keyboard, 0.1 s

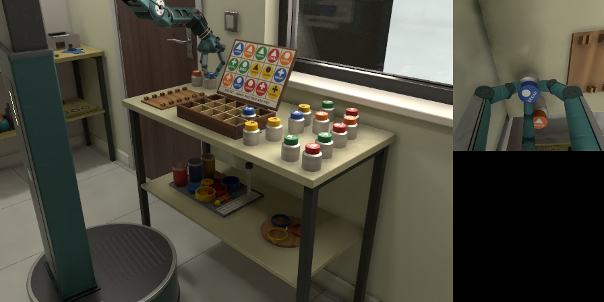R -74 442 1752, 0 100 0, -99 0 -14, 33, tips 0 -24 152, 22 13 153, -22 13 152. Base. Camera 498, -1 42 91, 100 1 0

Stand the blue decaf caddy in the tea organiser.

> r12 s5 x16
